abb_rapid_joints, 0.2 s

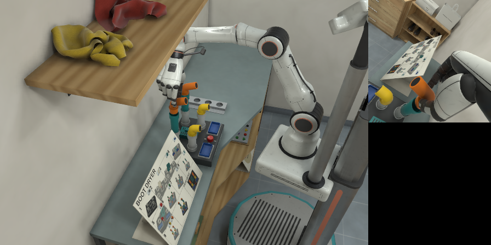R joints -6 26 77 5 103 -138, 602 184 354, 0 0 -100, -27 96 0, 15, tips 23 42 176, 21 92 178, 9 64 89, -14 61 79, -31 59 72. Torso joints 584. Base. Camera -90 1134 1283, 42 -61 -67, -83 -55 -2
MoveAbsJ [-5.7,26.3,77.2,4.7,102.6,-138.4], vmax, fine, tool0;
g_MoveTo 15.0;
Set_thumb [23.0,41.8,176.0];
Set_index [21.2,92.4,177.6];
Set_middle [9.4,63.7,89.2];
Set_ring [-14.4,61.0,79.5];
Set_little [-31.0,59.0,72.4];
Set_torso [583.7];
Set_base [0.0,0.0,0.0];

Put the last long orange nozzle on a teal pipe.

MoveAbsJ [-5.8,28.1,75.7,3.1,104.2,-140.5], vmax, fine, tool0;
g_MoveTo 0.0;
Set_thumb [25.6,68.1,167.2];
Set_index [26.1,66.7,169.3];
Set_middle [9.4,63.1,89.6];
Set_ring [-14.9,60.8,79.3];
Set_little [-30.2,58.7,73.1];
Set_base [0.1,0.0,0.0];
